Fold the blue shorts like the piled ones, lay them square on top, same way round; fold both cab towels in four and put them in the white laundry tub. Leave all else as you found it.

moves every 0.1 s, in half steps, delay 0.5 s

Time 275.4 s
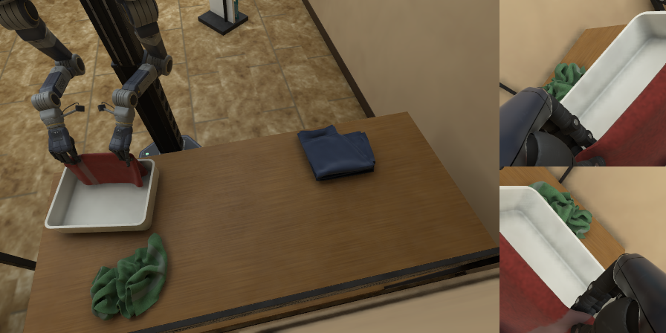C560 R322724389501598482534483408005t509533625i520551626m503554627r487549622l472549609e294696496 L370725391501598482525517595004t521472624i523452625m503454625r487453622l472412610e395696499

R498518480500502500500 L504516480500500500500
R499520464 L505520464
R500522458500502500500 L504522456498498500500
R500524456498502500500 L504522456
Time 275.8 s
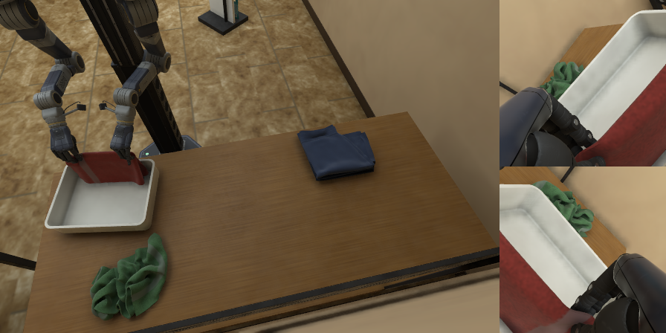C560 R322725391501598482534483408005t509533625i520551626m503554627r487549622l472549609e294695498 L370725393501598482525517595004t521472624i523452625m503454625r487453622l472412610e393695501

R500522456 L504522456
R500522458498502500500 L504522458498498500500
R500526458496502500500 L504524458496498502500
R500530456496502500500 L504530456
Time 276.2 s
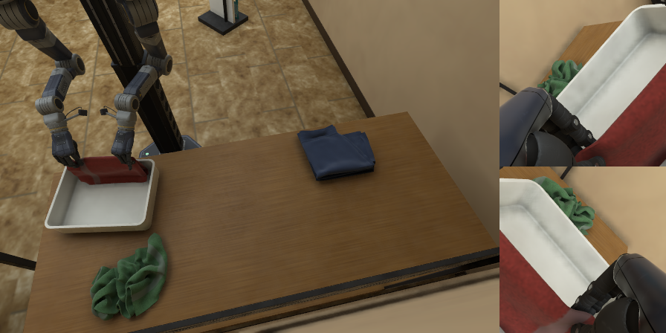C560 R322729388501598482533483407005t509533625i520551626m503554627r487549622l472549609e295696494 L370729390501598482525517595004t521472624i523452625m503454625r487453622l472412610e396697497

R500532456496502500500 L502532456496500500500
R498532456496502500500 L502532456496498500500
R498532456496502500500 L502532456
R500532456 L504530456496498500500
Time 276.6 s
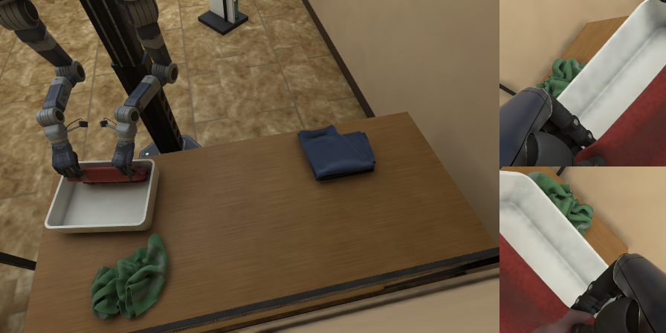C560 R322734378501598481532482407005t509533625i520551626m503554627r487549622l472549609e296698486 L371735380501598482524518596004t521472624i523452625m503454625r487453622l472412610e403699486

R500530458496504500500 L503528460
R499528462 L503528462496498502500
R499528464496502500500 L503526462496496502500
R499528464496504498500 L503526462496496502500
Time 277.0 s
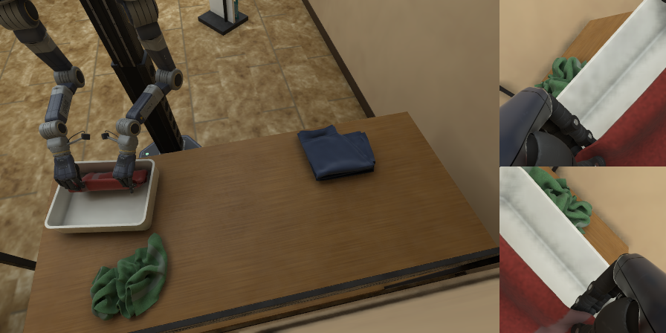C560 R323742367501598479531479407005t509533625i520551626m503554628r487549622l472549609e298699478 L371743369501598479522520595004t521472624i523452625m503454625r487453622l472412610e409699476

R499528464496504498500 L503526462
R499526464496504500500 L503526464496498500500
R498522472 L500522472496496500500
R500518480498502500500 L502518480
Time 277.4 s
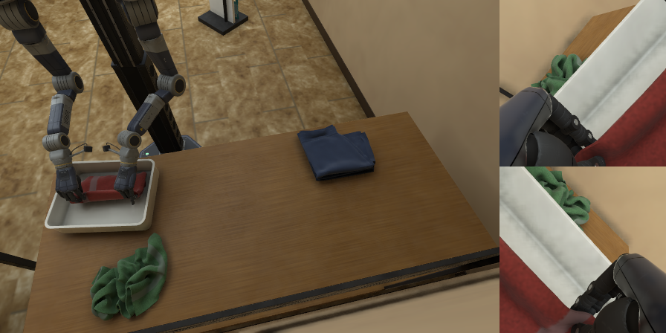C560 R323750357501597477529478407005t509533625i520551626m503555628r487549622l472549609e299699469 L372750360501597477521522595004t521472624i523452625m503454625r487453622l472412610e413698466

R499516484 L501514484
R499514486500502500500 L501514486500498502500
L501510492
R498504498
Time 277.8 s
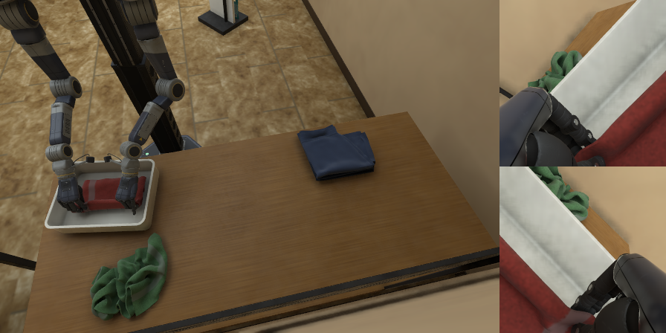C560 R323756349501597474527475407005t509533625i520551626m503555628r487549622l472549609e300698461 L372756351501597475519525595004t521472624i523452625m503454625r487453622l472412610e413695457

hold
hold
R500498500502500500500t509530489 L502500498502500498500
R500492498t508521493i501491496m501495496r500504500l499506501 L502494496t496482495i498506497m501499499r499493501l500501500
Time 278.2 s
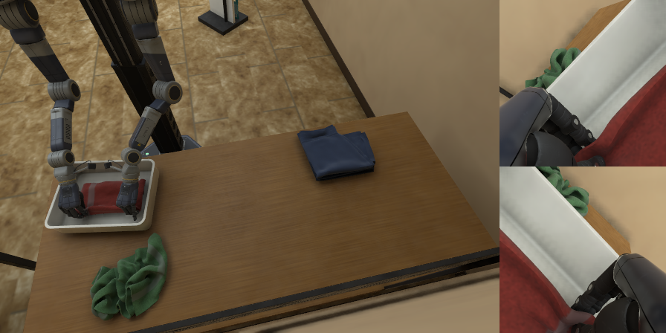C560 R324760345501597474526475407005t509533625i520551626m503555628r487549622l472549609e301697456 L372760347501597474517525595004t521472624i523451625m503454625r487453622l472412610e412694451

R498494496502500498500t507503498i502508500m501508497r500510500l498515501 L502494496502500500500t495496499i499491501m500490499r498484501l500507501
R500496496502500498500t506490500i501518500m501513499r500518500l500521500 L502496498502500500500t494506500i499481501m500479501r499478500l501512500
R500496498502500500500t505487500i499518499m501515498r501515499 L500496500t494509501i499481500m501478500r500481500l501511499
R500496500t504486500i499516498m500512499r501508499l501507499 L500496500502500500500t495510501i498482498m501483500r501490500l501506498
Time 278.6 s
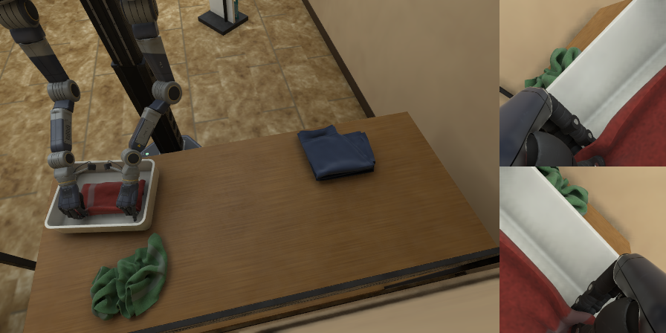C560 R323760344501597474525475407005t509533625i520551626m503555628r487549622l472549609e301697455 L372760347500597474517525595004t521472624i523451625m503454625r487453622l472412610e412693451

R500496500502500500500t502490500i500506499m500505499r500507500l501506499 L500496498t497507500i499492498m501493499r501495500l500500499
R502496500t501493500i500501500r500505500 L500496498t498505500i500498500m500499500l500499499
R500496498502500500500i500498500 L498496500502500500500i500502501e507494489
Rt500498500i500498500 L500496500
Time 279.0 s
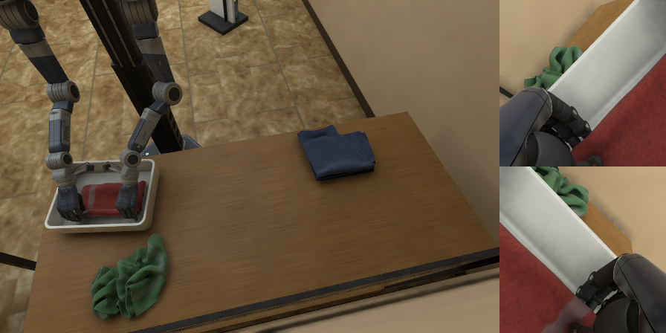C560 R323759343502597476525477406014t513532624i522560626m504563626r487559622l471563610e301697454 L372759346501597476517523596013t519471624i522441626m503443625r486439622l472420612e412693449

R500498498t500500501 L502496498t499501500i500501500
R500496498502500500500 L500496498502500500500t499500500
R500488498t500502500 L500490498t500499500
R500482496t499503500 L500484496t501498500
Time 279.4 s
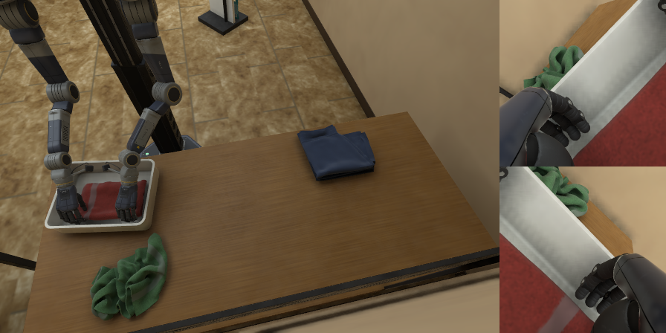C560 R323758343501598478525478406040t516518624i521573625m504573625r487572622l473574609e302696453 L372758345501597478517522596039t514481624i521426625m504427625r487428622l473426609e412692448

R501480494t499503500 L501480494t501497500
R500480496t499503500 L500480496t501498500
R500472498 L500472498
R500464500 L500462498t501499500
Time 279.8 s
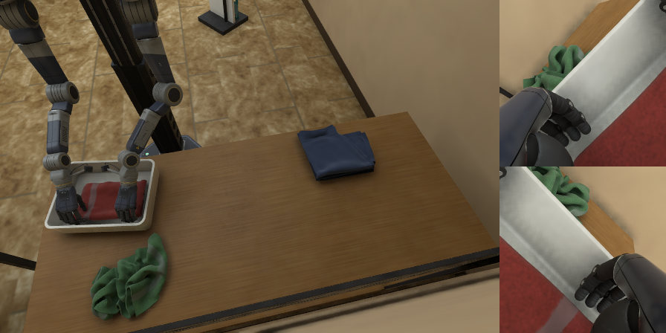C560 R323758342501598479525480405040t516517625i521572625m504573625r488572621l473575609e302696452 L372758344501598479516520597039t513482624i521428626m504428625r487428622l473426609e413691447

R502462500 L500460500
R502460500 L500460502
R500446502502500500500 L500448504502500500500
R499434506504500500500 L499434506504500500500
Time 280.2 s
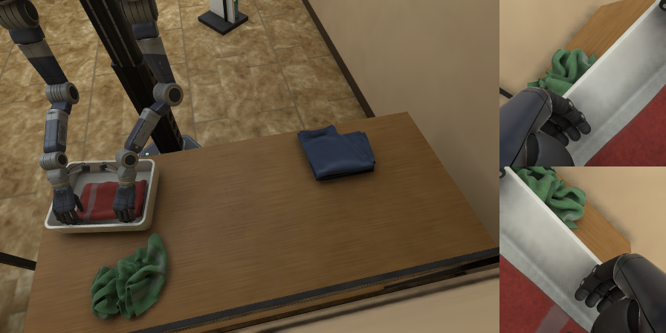C560 R323754341501598479525480405036t515521625i521572625m504573625r488572621l473575609e302696451 L373754343501598479516520597036t514479624i521428626m504428625r487428622l473426609e414691446

R499428508506500501500 L499428506506500501500
R499428508506500501500 L499428506506500499500e514486481
R499428506506500501500 L499428506506500499500e514484477
R499434506506500501500 L499434508506500501500
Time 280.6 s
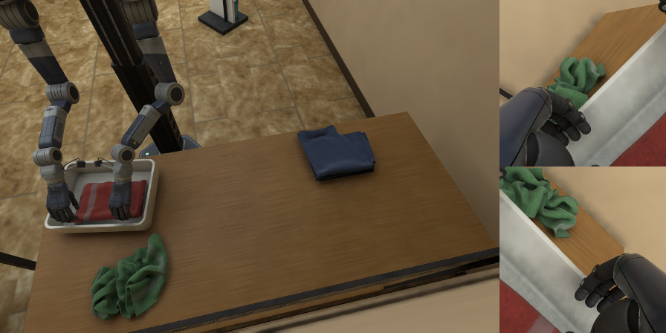C560 R324746340501598479525480405036t515521624i521572625m504573625r488572621l473575609e302696452 L372746342501598479516520597036t515479624i521428626m504428625r487428622l473426609e416691446

R500458504504500500500 L499460506
L500486502
hold
hold
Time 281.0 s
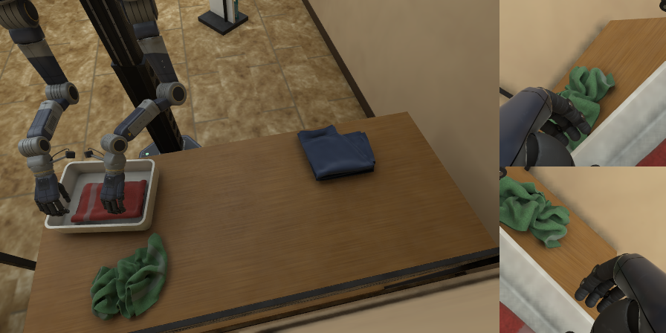C560 R323731341501599483525483405035t515521624i521572625m504572625r488572621l473575609e302695451 L372731343501599483516517597035t515478624i521428626m504428625r487427622l473426609e418690445

hold
hold
R500498504
hold
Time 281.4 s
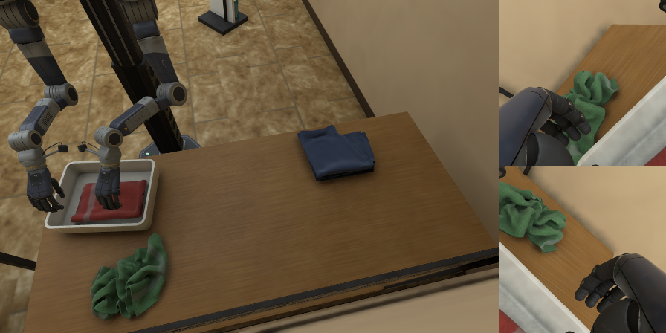C560 R323722342501599486525486404035t515521624i521572625m504572625r488572621l473575609e303695448 L372722344501599486516514598035t515478624i521428626m504428625r487427622l473426609e419688442

R502498504
R502498502 L498500502
hold
L500498502
B502501501
B508502502
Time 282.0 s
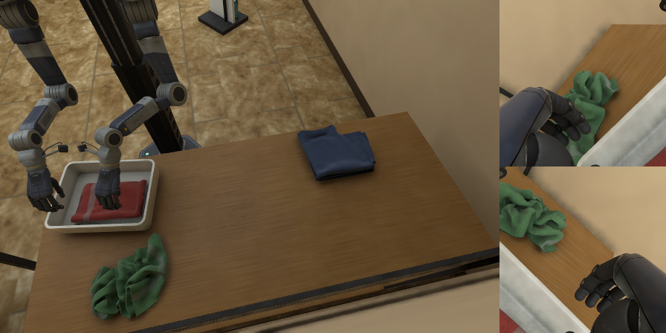C560 R323722342501599486525486404035t515521624i521572625m504572625r488572621l473575609e303695448 L372722344501599486516514598035t515478624i521428626m504428625r487427622l473426609e419688442

B517503505
B525505508
L502504494502500500500 B533508510
L502502496 B540510511
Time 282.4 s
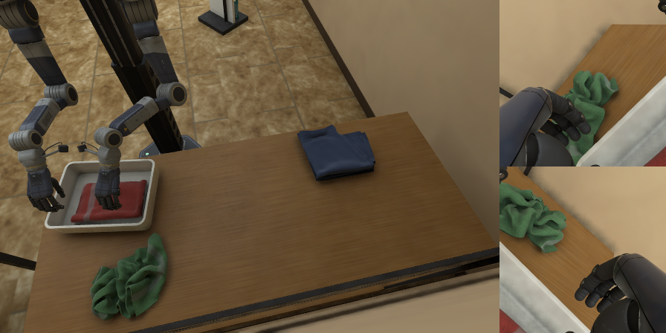C560 R324722342501599486525486404035t515521624i521572625m504572625r488572621l473575609e303695448 L372722344501599486516514598035t515478624i521428626m504428625r487427622l473426609e419688442

B545510513
B548511515
B550512516
B550512515
